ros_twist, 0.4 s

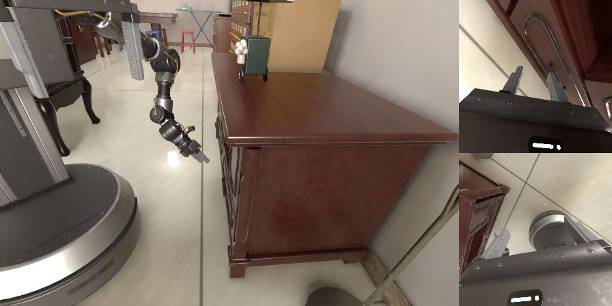R 493 92 642, 0 0 -100, 0 -100 0, 110. L 212 560 135, 45 46 -76, 88 -12 45, 50. Camera 809 -21 720, -51 67 -55, 77 63 5

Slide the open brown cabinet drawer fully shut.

finished: true
